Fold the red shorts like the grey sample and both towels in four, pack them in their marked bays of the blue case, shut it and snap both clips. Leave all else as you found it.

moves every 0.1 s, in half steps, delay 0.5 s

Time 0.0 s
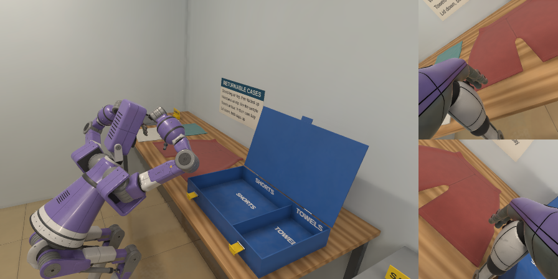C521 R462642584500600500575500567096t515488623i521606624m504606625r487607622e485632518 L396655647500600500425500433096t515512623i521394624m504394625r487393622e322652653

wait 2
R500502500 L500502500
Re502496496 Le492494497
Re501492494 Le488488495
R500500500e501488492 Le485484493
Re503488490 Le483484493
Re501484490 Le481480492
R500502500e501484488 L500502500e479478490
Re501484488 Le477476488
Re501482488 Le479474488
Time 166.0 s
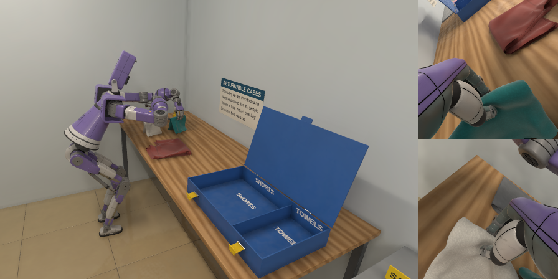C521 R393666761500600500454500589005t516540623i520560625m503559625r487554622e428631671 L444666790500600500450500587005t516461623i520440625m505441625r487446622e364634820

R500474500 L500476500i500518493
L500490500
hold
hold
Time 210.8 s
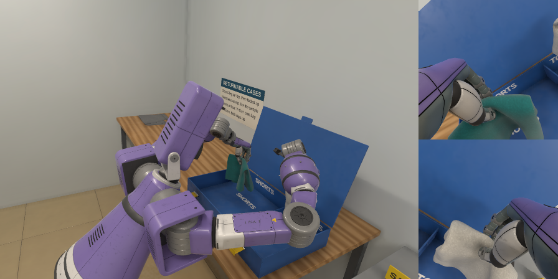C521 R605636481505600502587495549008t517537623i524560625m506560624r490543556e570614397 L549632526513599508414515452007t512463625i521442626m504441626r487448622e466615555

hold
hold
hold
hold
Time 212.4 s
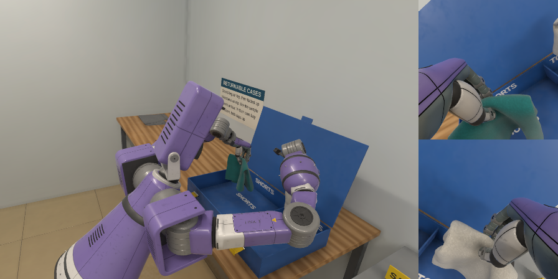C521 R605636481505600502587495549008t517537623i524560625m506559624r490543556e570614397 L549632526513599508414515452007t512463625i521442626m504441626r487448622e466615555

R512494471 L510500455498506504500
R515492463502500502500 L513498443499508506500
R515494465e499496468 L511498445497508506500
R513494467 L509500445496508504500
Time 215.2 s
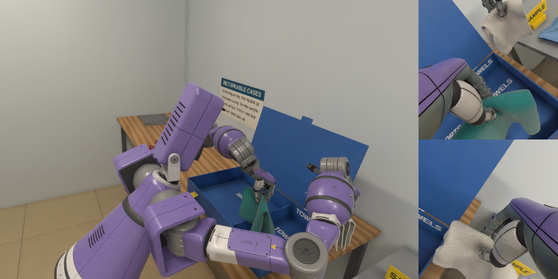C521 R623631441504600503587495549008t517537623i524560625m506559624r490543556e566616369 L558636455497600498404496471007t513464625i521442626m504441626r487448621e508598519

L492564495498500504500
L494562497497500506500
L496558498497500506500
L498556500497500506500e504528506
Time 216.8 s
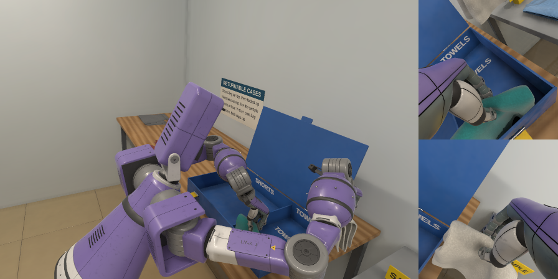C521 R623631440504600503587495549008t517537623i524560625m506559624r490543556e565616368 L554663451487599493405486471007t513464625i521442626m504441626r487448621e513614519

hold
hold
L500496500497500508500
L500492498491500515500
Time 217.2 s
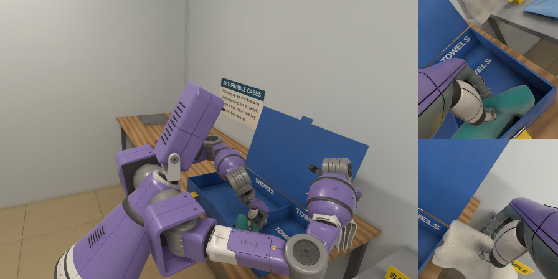C521 R623631440504600503587495549008t517537623i524560625m506559624r490543556e565616368 L554663451487599493405486471007t513464625i521442626m504441626r487448621e513614519

L500492500489500517500
L500492500489500515500
L502496500491500515500
L502498500491500517500
L502500500489500517500
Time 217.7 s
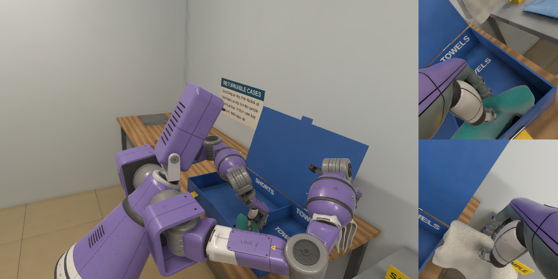C521 R623631440504600503587495549008t517537623i524560625m506559624r490543556e565616368 L554663450485599492406484471007t513464625i521442626m504441626r487448621e513614519

L502500502489500517500
L506504505491500517500
L513508509491500517500
L519510510491500515500
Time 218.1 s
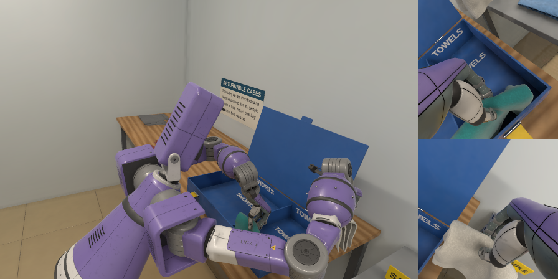C521 R623631440504600503587495549008t517537623i524560625m506559624r490543556e565616368 L554661450474595485408471473007t513465625i521442626m504442626r487448621e512616520

L523514512491500513500
L523514512495500510500
L525514514497498508500
L525516514
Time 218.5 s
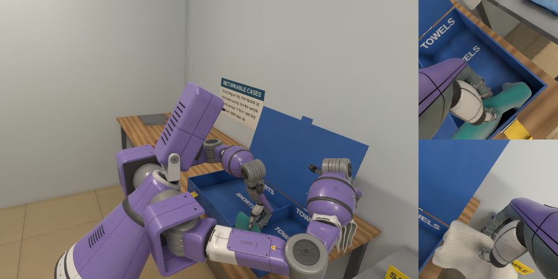C521 R623631440504600503587495549008t517537623i524560625m506559624r490543556e565616368 L554662450462590478413458476007t513465625i521443625m504442625r487448621e513618520

L525516514496500504500
L517510511
hold
hold
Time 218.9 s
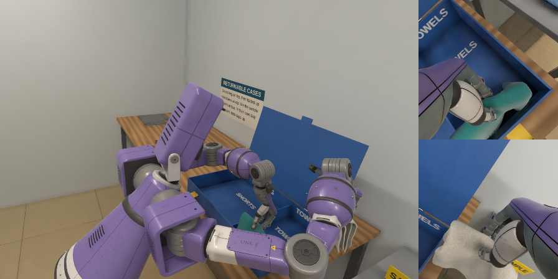C521 R623631440504600503587495549008t517537623i524560625m506559624r490543556e565616368 L558664453454585473417448479007t513465625i521443625m504442625r487448621e513622519

hold
hold
hold
hold
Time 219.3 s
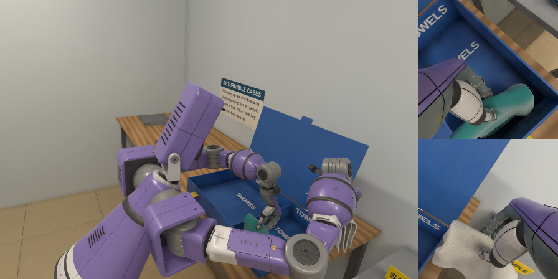C521 R623631440504600503587495549008t517537623i524560625m506559624r490543556e565616368 L563667455451582471419444479007t513465625i521443625m504442625r487448621e514624518

hold
hold
hold
hold
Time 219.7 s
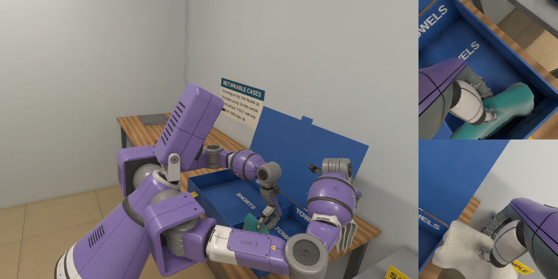C521 R623631440504600503587495549008t517537623i524560625m506559624r490543556e565616368 L563667455451582472419445479007t513465625i521443625m504442625r487448621e514624518

hold
hold
hold
L508504505500498504500e503494494
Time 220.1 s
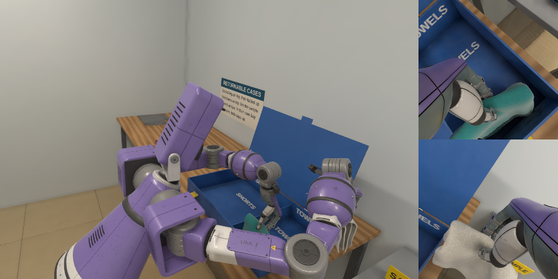C521 R623631440504600503587495549008t517537623i524560625m506559624r490543556e565616368 L563667455451582472419445479007t513465625i521443625m504442625r487448621e514624518

L517510511500496506500
L521512512500496506500
L521514512500496506500
L521514510500496506500
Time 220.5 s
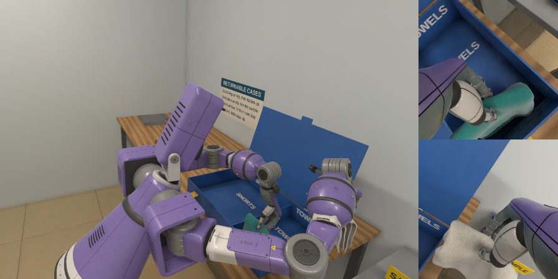C521 R623631440504600503587495549008t517537623i524560625m506559624r490543556e565616368 L563667455451582472419445479007t513465625i521443625m504442625r487448621e514624518

L519514510500496506500
L519514510500496506500
L519516510500498506500
L519516510500498504500
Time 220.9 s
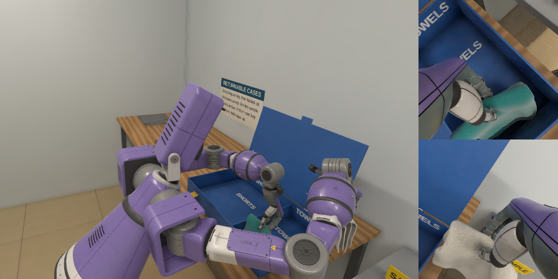C521 R623631440504600503587495549008t517537623i524560625m506559624r490543556e565616368 L566668457449581471422442478007t513465625i521443625m504442625r487448621e515624516

L517516509498498502500
L517518511498500502500
L515520511
L515522509500500502500
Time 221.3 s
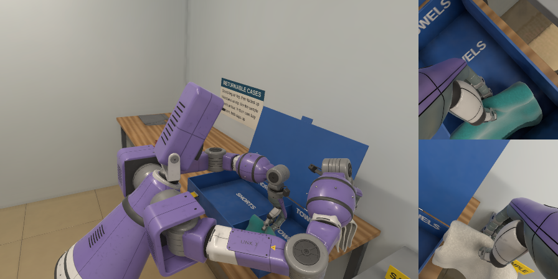C521 R623631440504600503587495549008t517537623i524560625m506559624r490543556e565616368 L570671459446578469425439475007t513465625i521443625m504442625r487448621e516625513

L515522507498500502500
L515520507
L515520509
L513520507
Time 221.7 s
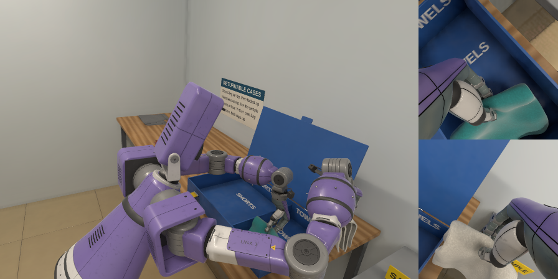C521 R623631440504600503587495549008t517537623i524560625m506559624r490543556e565616368 L573675462444577468427436475007t513465625i521443625m504442625r487448621e518627510

L513522507
L511522507
L510522505
L506512503
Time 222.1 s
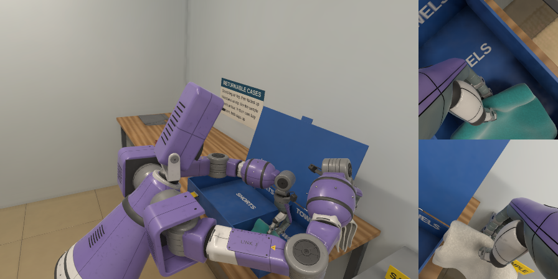C521 R623631440504600503587495549008t517537623i524560625m506559624r490543556e565616368 L577679463443575468428435476007t513465625i521443625m504442625r487448621e519629507

L502504502
hold
hold
hold
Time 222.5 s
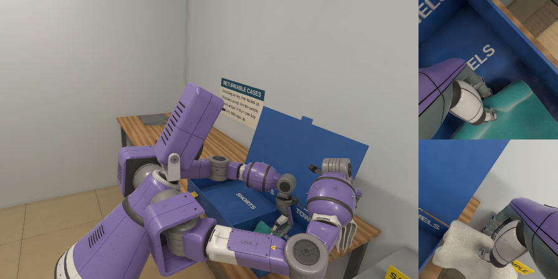C521 R623631440504600503587495549008t517537623i524560625m506559624r490543556e565616368 L579684465443575468428435476007t513465625i521443625m504442625r487448621e519631505

L496502496
L492502495
L492502495
L492502495
L492502495500500502500
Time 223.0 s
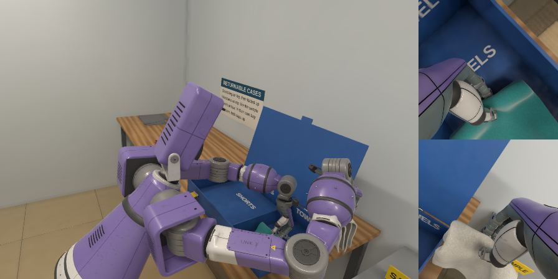C521 R623631440504600503587495549008t517537623i524560625m506559624r490543556e565616368 L580685465443576468428435476007t513465625i521443625m504442625r487448621e520632504

L492502495
L494502497
hold
hold
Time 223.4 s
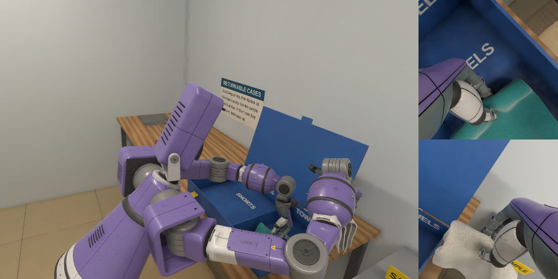C521 R623631440504600503587495549008t517537623i524560625m506559624r490543556e565616368 L579686464443576468428435476007t513465625i521443625m504442625r487448621e519633505

hold
Lt503490497i500504499m500503499
Lt502493498i500503499r500498500
Lt502498499i500499500m500499500r500494500
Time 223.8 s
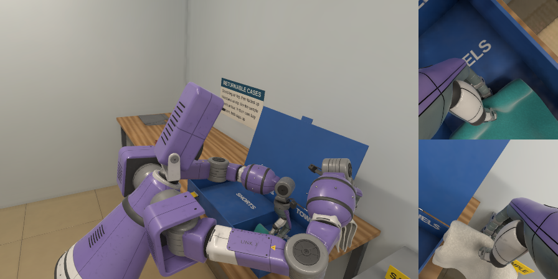C521 R623631440504600503587495549008t517537623i524560625m506559624r490543556e565616368 L577686463442575468428435476007t513465625i521443625m504442625r487448621e519633506

L500498500t502500499i500499500r500493500
Lt502501499i500496500m500497500r500492500
Lt502501499m500497500
Lt502503499i499495499m500495499r500495500
L502498500
Lt501504500i500496500m500496500r500496500
L500498500500500498500t500503500i500498500
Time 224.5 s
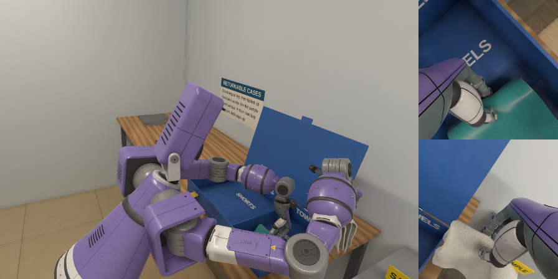C521 R623631440504600503587495549008t517537623i524560625m506559624r490543556e565616368 L577686464442575468428435476011t514467625i521441626m504441626r487442621e519633506

L502498502t499504501i500497501m500497501r500496500
L504496504502500496500i500498500m500498500e499490506
L510494505503500494500t499504500i500496500m500496500r500495500
L517492511505500492500r500497500
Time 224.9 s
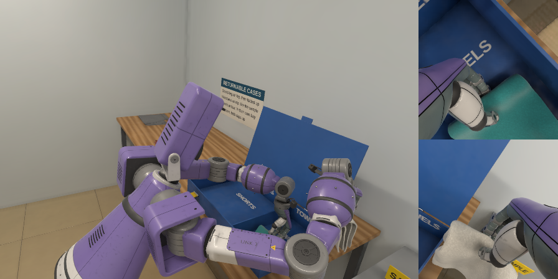C521 R623631440504600503587495549008t517537623i524560625m506559624r490543556e565616368 L577686464442575468428435476019t516470624i520436625m504436625r487437621e519633506

L523490512503500492500t500504500i500496500m500496500r500496500
L527490516505500492500
L523492512503500494500
L512496505502500496500
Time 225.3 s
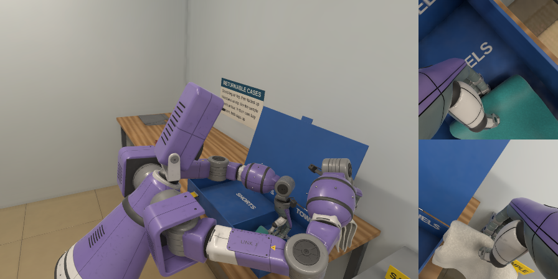C521 R623631440504600503587495549008t517537623i524560625m506559624r490543556e565616368 L578685464444577469427437475026t515474625i521433625m504433625r487433621e519632506

hold
hold
hold
L506472505507500489500t500503500i500497500m500497500r500497500
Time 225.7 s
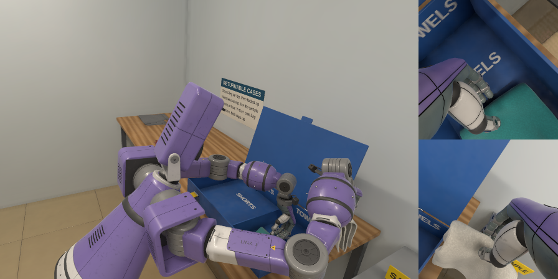C521 R623631440504600503587495549008t517537623i524560625m506559624r490543556e565616368 L583683467449581471423442473034t515478625i521429625m504429625r487428621e519630505

L511442511514500477500t500502500i500498500m500498500r500498500
L509428511516500471500t500506500i500495500m500495500r500494500
L501434510516500473500t500502500i500499500m500499500r500498500e485452535
R498500504500500498500 L491434513516498473500t500505500i500495500m500495500r500495500
R495500512502500496500 L480434522518496472500t500501500i500498500m500498500r500499500
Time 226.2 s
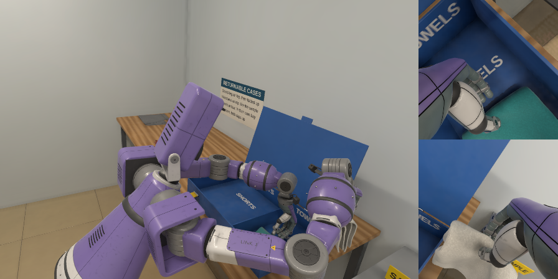C521 R623631440504600503587495549008t517537623i524560625m506559624r490543556e565616368 L584683467450582471422443473034t515478625i521428625m504428625r487428621e520630505

R490502525502500496500 L465434535518496472500t500505500i500495500m500495500r500495500
R487502533502500496500 L454438546516496473500t500502500i500499500m500499500r500499500
R483504540502500496500 L448448554516496475500t500505500i500496500m500496500r500495500
R482504544502500496500 L445458557516496477500t500502500i500498500m500499500r500499500e441470565
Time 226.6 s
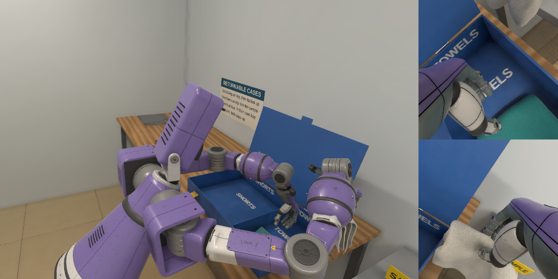C521 R623631440504600503587495549008t517537623i524560625m506559624r490543556e565616368 L586671470466592481413461468043t515482625i521424625m504424625r487423621e517621511

R484504544502500496500 L447472559511496483500t500504500i500496500m500496500r500496500e441476559
R484506546504500496500 L451482558t500502500i500498500m500498500r500499500
R484508549504500496500 L453488562502498500500t501502500i500498500m500497500r500498500
R482508554504500496500 L453490564500498502500t501502500i500498500r500498500
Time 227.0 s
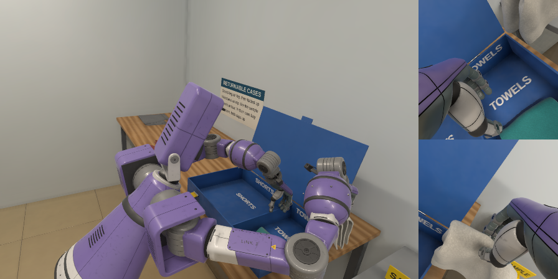C521 R622632445507600504587492549008t517537623i524560625m506560624r490543556e566616370 L581657477487599492409485462050t515486625i521421625m504420625r487420621e509612524

R481508556504500496500e506494530 L451490566500498502500
R479510560501500494500e507496536 L450492570500496500500m500499500
R479508562501500494500t500513496e507500542 L448494573
R480512568504500496500e508502551 L446496577500498502500t500501500i500499500m500499500r500499500
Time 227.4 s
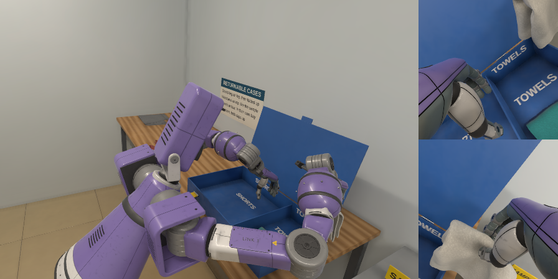C521 R618633454510599505586489549008t517537623i524560625m506560625r490543556e568617374 L570650490500600500409500459057t514489625i521417625m504417625r487417621e497608537

R480510570504500496500 L446496577500498502500
R478514568504500496500 L448498575
R486508543502500496500 L466500547500498500500
R495502514
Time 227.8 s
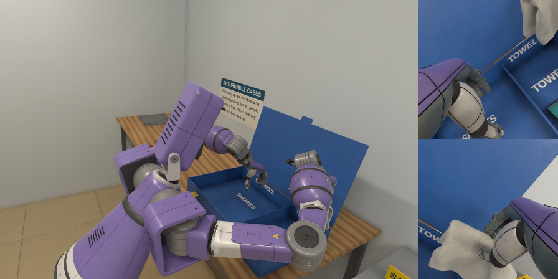C521 R614634466513599508586485549008t517537623i524561625m506560625r490543556e569616381 L560648504501600500410501457060t515491625i521416625m504416625r487415621e484609547

hold
L502500498
hold
hold
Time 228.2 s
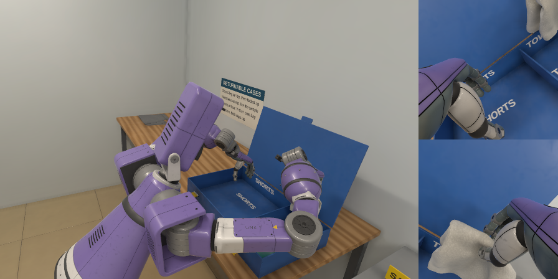C521 R610637481516598510586481548008t517537623i524561625m506560625r490543556e571617392 L548648520500600500410500456061t515491625i521415625m504415625r487414621e466612554

R500500500
hold
hold
hold
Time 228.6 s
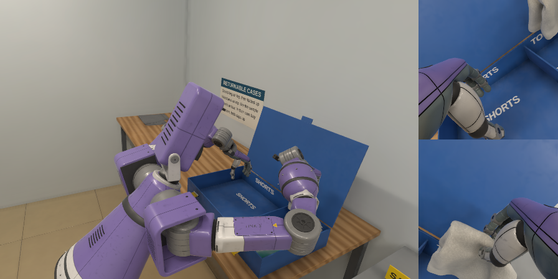C521 R609637482517598510585480548008t517537623i524561625m506560625r490543556e571617394 L547648522500600500411500455061t515491625i521415625m504415625r487414621e464612555

hold
hold
hold
hold
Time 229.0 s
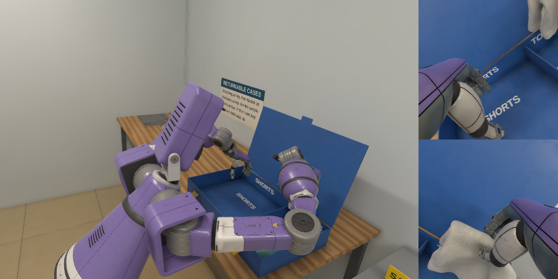C521 R609637483517598510585480548008t517537623i524561625m506560625r490543556e571617394 L547648522500600500411500455061t515491625i521415625m504415625r487414621e464612555

hold
hold
hold
hold
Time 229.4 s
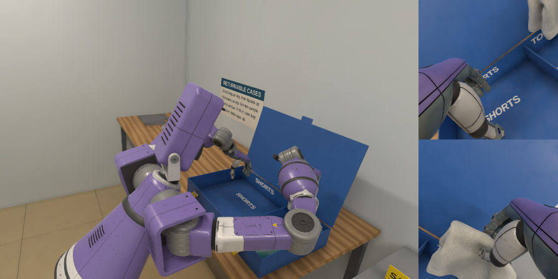C521 R609637483517598510585480548008t517537623i524561625m506560625r490543556e571617394 L547648522500600500411500455061t515491625i521415625m504415625r487414621e464612555

hold
R500516500502500496500
R500532500505500492500
R500540500505498492500
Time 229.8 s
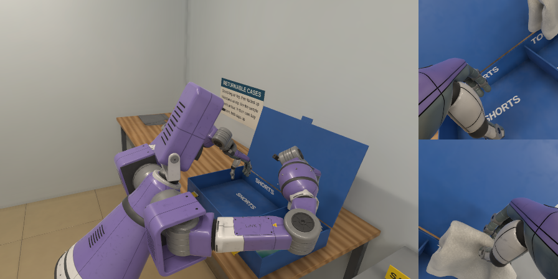C521 R609637483517598510585480548008t517537623i524561625m506560625r490543556e571617394 L547648522500600500411500455061t515491625i521415625m504415625r487414621e464612555

R500538500505498492500
R500536500507500489500m499492497
R502536502509500487500
R508534503509500483500e499522484
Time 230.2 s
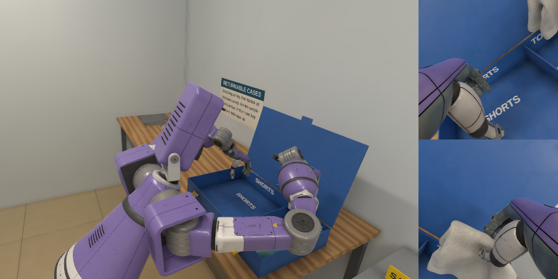C521 R609638483518598510585479548008t517537623i524561625m506560625r490543556e571618393 L547648522500600500411500455061t515491625i521415625m504415625r487414621e464612555

R510532505510500481500
R513530507510500481500m500492496
R513530507510500481500
R513532507510500481500i498491497
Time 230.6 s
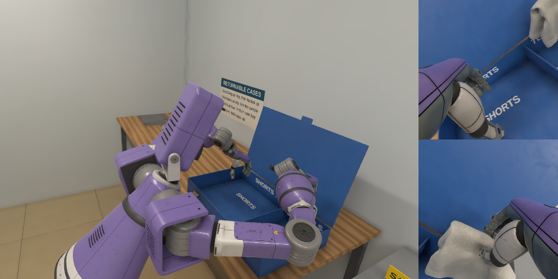C521 R610646483525596514583471547008t517538623i524561625m506560625r490543556e571624390 L547648522500600500411500455061t515491625i521415625m504415625r487414621e464612555

R508534505510500481500
R504536504510500481500
R500538502510500481500
R496538498511500483500
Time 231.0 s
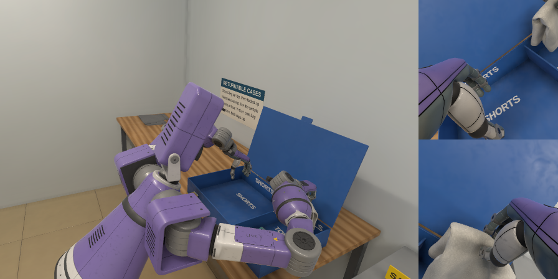C521 R612653484537591521579458545008t516538623i524561625m506560626r490543556e570629387 L547648522500600500411500455061t515491625i521415625m504415625r487414621e464612555

R492532495509500487500e493524489
R481528488505500492500
R475522484503500494500
R481514490
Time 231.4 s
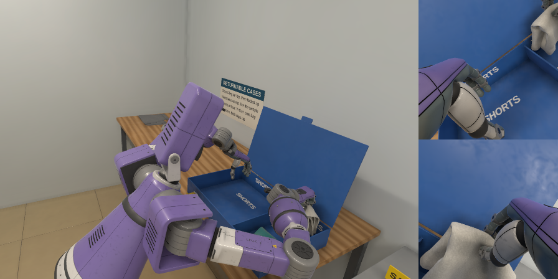C521 R614660486549583527572444541008t516538623i523562625m506560626r490543556e569637386 L547648522500600500411500455061t515491625i521415625m504415625r487414621e464612555

hold
hold
hold
hold
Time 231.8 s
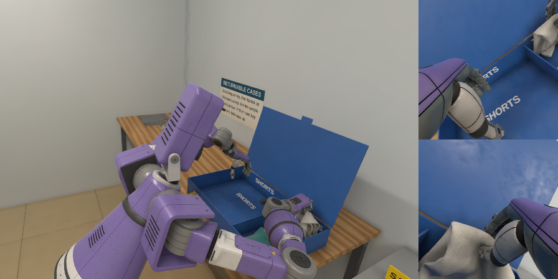C521 R613666485556576532566435538008t516538623i523562625m506560626r490543556e568643383 L547647522500600500411500455061t515491625i521415625m504415625r487414621e464612555

hold
hold
hold
hold
hold
